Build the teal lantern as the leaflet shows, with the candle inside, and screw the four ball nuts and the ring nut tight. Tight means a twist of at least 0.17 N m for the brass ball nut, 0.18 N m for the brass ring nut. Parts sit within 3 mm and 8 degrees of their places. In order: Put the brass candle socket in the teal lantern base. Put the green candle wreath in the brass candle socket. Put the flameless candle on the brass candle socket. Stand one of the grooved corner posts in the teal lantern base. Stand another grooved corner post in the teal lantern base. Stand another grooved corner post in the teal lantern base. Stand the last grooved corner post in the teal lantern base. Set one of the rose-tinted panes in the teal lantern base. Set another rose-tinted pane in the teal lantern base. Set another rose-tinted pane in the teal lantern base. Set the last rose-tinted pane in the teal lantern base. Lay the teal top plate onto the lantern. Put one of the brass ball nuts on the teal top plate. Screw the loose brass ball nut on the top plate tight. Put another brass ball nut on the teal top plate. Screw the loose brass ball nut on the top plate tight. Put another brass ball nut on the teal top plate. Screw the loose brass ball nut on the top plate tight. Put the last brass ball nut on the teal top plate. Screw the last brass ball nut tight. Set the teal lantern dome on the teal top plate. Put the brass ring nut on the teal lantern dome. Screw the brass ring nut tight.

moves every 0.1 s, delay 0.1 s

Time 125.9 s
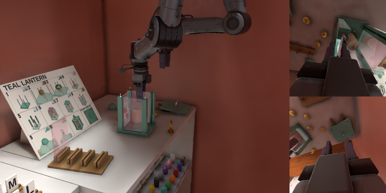C517 R526571612500600500555500584040e598513558 L495598559500600499468500405024e516517476

L493451491500495500500
L481468478500487500500
L469488465500479500500
L463499457499476500500
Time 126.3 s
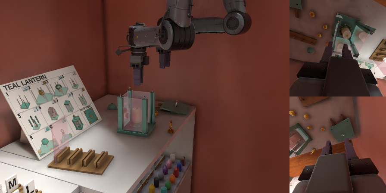C517 R526571612500600500555500584040e598513558 L491578554500600501478501402032e525518471

L462502456499475500500
L462503457500474500500
L462504456500474500500
L462504456499474501500
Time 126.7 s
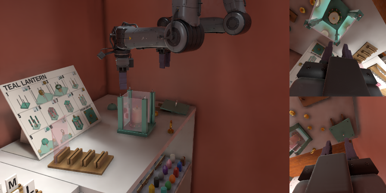C517 R526571612500600500555500584040e598513558 L475579534501600500516500401032e530518464

L462504457499474501500
L462503456500475500500
L462503456500475500500
L461504457499474501500
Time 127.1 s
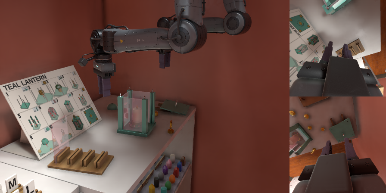C517 R526571612500600500555500584040e598513558 L458580514501600501554500416032e531518463

L461504457499474501500
L461503456500475500500
L462503457500475500500
L464503459499476501500
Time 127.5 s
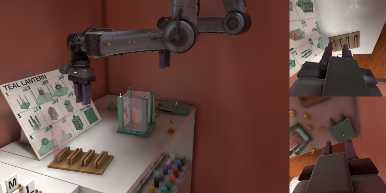C517 R526571612500600500555500584040e598513558 L441582494501600501582500443032e526518466

L468502462499478501500
L476501473500484500500
L485501485500491500500
L493501493499496501500
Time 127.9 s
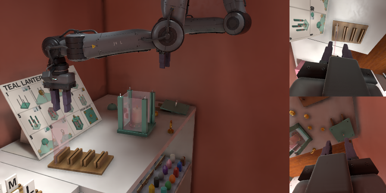C517 R526571612500600500555500584040e598513558 L427583478500600501596500473032e516517466

hold
L501500500500500500500
hold
L500500500
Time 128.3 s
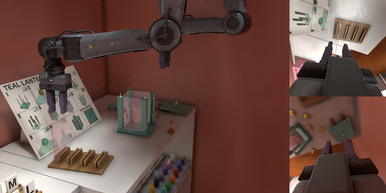C517 R526571612500600500555500584040e598513558 L425583476500600500597500476032e515517466

L500501500
L500507500
L499515500
L499527500
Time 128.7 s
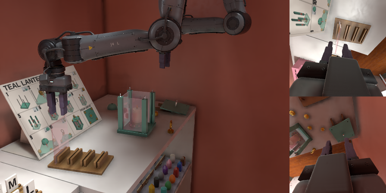C517 R526571612500600500555500584040e598513558 L425586476500600500597500476032e514517466

L500536500
L500537501
L500533500
L500523500
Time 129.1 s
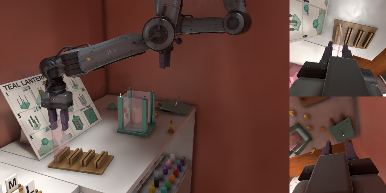C517 R526571612500600500555500584040e598513558 L425601477500600500597500476032e510516464

L500514500500500500468
L500508500
hold
hold
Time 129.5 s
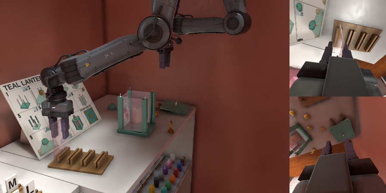C517 R526571612500600500555500584040e598513558 L425607476500600500597500476030e507516464

hold
hold
hold
hold
L500492500
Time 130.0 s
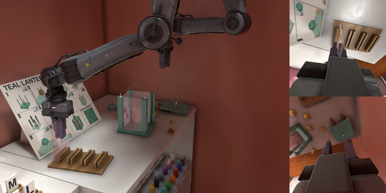C517 R526571612500600500555500584040e598513558 L425607476500600500597500476008e507516464

L501482501
L503469503
L508459507
L521460517500501500500
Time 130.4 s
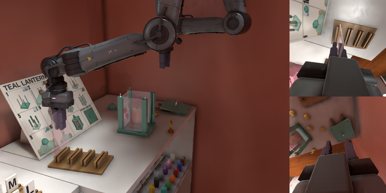C517 R526571612500600500555500584040e598513558 L426596477500600500597500476008e511516464

L534467527
L542473533500501499500
L542475534500501499500
L542476534500502500500
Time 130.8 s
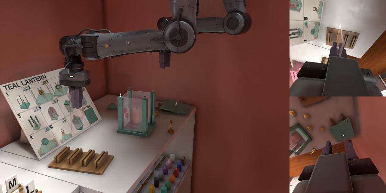C517 R526571612500600500555500584040e598513558 L441582490500600500597500475008e526518465

L543476534
L543476534500501499500
L542476534500501499500e513497485
L542477535500502499500e507498484
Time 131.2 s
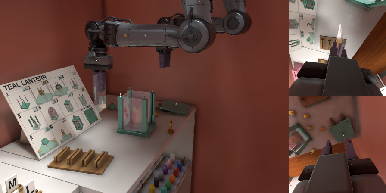C517 R526571612500600500555500584040e598513558 L460570505499600500596501473008e537517460

L544479535e502498485
L545484536501501499500e498499488
L546489537501501499500e493500491
L547494537500501499500e489501496
